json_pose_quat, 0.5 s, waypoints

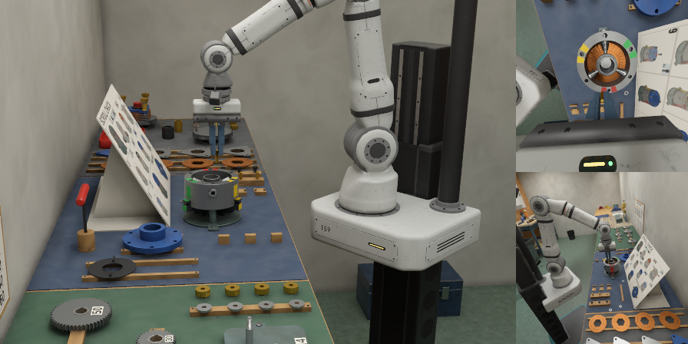R 365 -230 155, 0 -1 -100, 77 -63 0, 6. Base. Camera 1477 1013 611, -68 -67 -29, -71 71 1
{"arm": {"position": [0.365, -0.230, 0.155], "rotation": [0.003, 0.904, 0.428, -0.002], "gripper": 0.006}, "base": [0.000, 0.000, 0.000]}

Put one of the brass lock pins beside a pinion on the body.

{"arm": {"position": [0.439, -0.163, 0.146], "rotation": [0.001, 0.902, 0.432, 0.002], "gripper": 0.000}}
